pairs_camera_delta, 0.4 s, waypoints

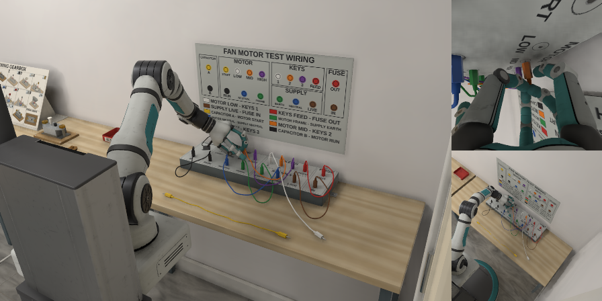R 74 -11 1580, 84 51 20, 52 -85 -1, 0, tips 0 -6 134, 29 -9 146, 6 4 134, -5 5 135, -111 -36 129. Base. Camera 814, -5 -88 -46

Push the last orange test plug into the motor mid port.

position x=+1 y=+12 z=+5 rotation rx=-0.1 ry=-0.2 rz=+0.4 grip=+7 thumb thumb_x=+0 thumb_y=+17 thumb_z=-18 index index_x=+0 index_y=+0 index_z=+0 middle middle_x=-12 middle_y=-13 middle_z=-16 ring ring_x=+13 ring_y=-15 ring_z=-17 little little_x=+0 little_y=+0 little_z=+0 | base forward=+0 left=+0 turn_left=+0.0
